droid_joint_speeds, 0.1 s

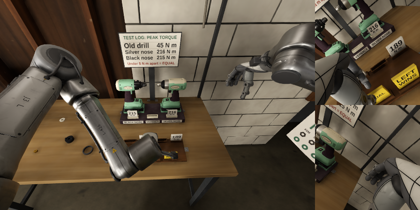R joints 44 82 -23 131 70 -85 57, 569 -357 1242, 0 1 -100, 100 0 0, 82, tips 11 2 134, 25 100 136, 7 100 136, -11 100 131. L joints 97 29 -119 142 35 -86 147, 431 4 1002, 0 0 -100, -100 0 0, 6, tips 16 -34 134, 17 -66 135, 7 -47 80, -11 -44 71. Torso joints 828. Base. Camera 140 -6 1536, 76 -3 -65, -4 -100 0

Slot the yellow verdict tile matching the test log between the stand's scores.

[0.00, 0.00, 0.00, 0.00, 0.00, 0.00, 0.00, 0.21, 0.000, 0.000, 0.000, 0.000, 0.000, 0.000, 0.000, 0.000, 0.000, 0.000, 0.000, 0.000, -0.13, -0.07, -0.07, -0.11, -0.13, -0.02, 0.01, 0.99, 0.006, -0.028, 0.000, 0.011, 0.028, 0.004, 0.000, 0.000, 0.000, 0.000, 0.000, 0.000, 0.000, 0.000, 0.000, 0.00]
